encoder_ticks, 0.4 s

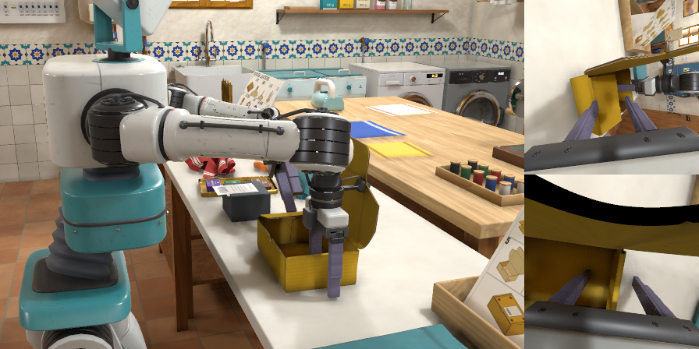R joints 91 31 -110 99 -93 72 -109, 449 -139 16, 0 -3 -100, -5 -100 3, 99. L joints 66 53 -77 97 -55 54 -159, 458 78 121, -3 -82 -57, -3 -57 82, 62. Torso joints 354. Base. Camera 0 -1149 578, 28 91 -29, 96 -29 1
3084,2401,792,3172,990,2866,807,99,2796,2657,1168,3153,1428,2665,238,62,354,0,0,2048

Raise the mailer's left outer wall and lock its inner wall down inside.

3080,2387,786,3160,988,2872,811,100,2900,2621,1079,3177,1305,2681,386,62,351,0,0,2048
